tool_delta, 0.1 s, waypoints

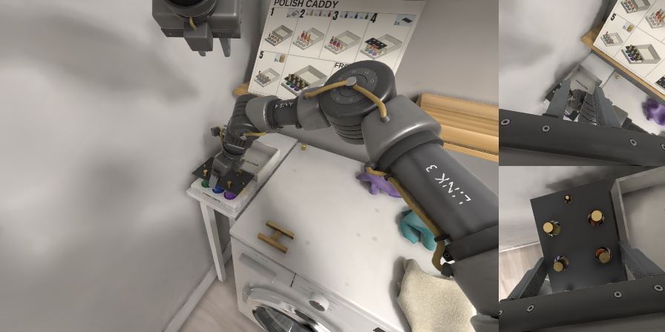R -90 492 516, -32 93 20, 53 0 85, 104. L -64 89 428, 4 63 78, 100 1 -5, 35. Base. Head -3 41. Camera 558, 0 66 75, 100 0 0

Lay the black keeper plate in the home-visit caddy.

R499500503500500500495 L500500500 B500500500 E505497
